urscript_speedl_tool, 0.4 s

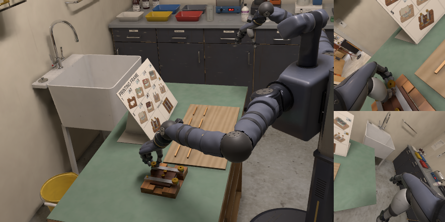R 365 673 1831, 0 100 0, -66 0 76, 96, tips 15 -12 123, 21 106 124, 4 106 125, -13 107 122, -28 104 102. L -131 908 1170, 0 100 -1, 86 -1 -52, 17, tips 16 -29 124, 24 -62 126, 6 -61 125, -10 -43 56, -22 -42 51. Base. Camera 966, -4 50 87, 100 8 0

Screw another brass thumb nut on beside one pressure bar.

speedl(in_tool([0.000, 0.000, 0.000, 0.00, 0.00, 0.00]), a=5) # right
rq_move(0) # right
set_thumb([0.000, 0.000, 0.000]) # right
set_index([0.000, 0.000, 0.000]) # right
set_middle([0.000, 0.000, 0.000]) # right
set_ring([0.000, 0.000, 0.000]) # right
set_little([0.000, 0.000, 0.000]) # right
speedl(in_tool([-0.002, -0.001, 0.001, 0.01, -0.01, 1.26]), a=5) # left
rq_move(248) # left
set_thumb([0.000, 0.000, 0.000]) # left
set_index([0.000, 0.000, 0.000]) # left
set_middle([0.000, -0.003, 0.000]) # left
set_ring([0.000, 0.000, 0.000]) # left
set_little([0.000, 0.000, 0.000]) # left
set_base([0.000, 0.000, 0.000])
